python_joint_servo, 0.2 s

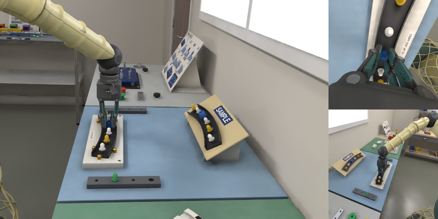R joints 123 13 52 101 -60 -60 -38, 696 70 919, 1 -1 -100, -95 -30 0, 20. Torso joints 571. Camera 1125 -989 1391, -20 92 -35, 97 23 6
arm.servo_j([2.146, 0.228, 0.916, 1.770, -1.048, -1.040, -0.667])
arm.gripper.move(0.020)
torso.move(0.571)

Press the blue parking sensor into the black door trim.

arm.servo_j([2.146, 0.229, 0.915, 1.771, -1.048, -1.037, -0.667])
arm.gripper.move(0.011)
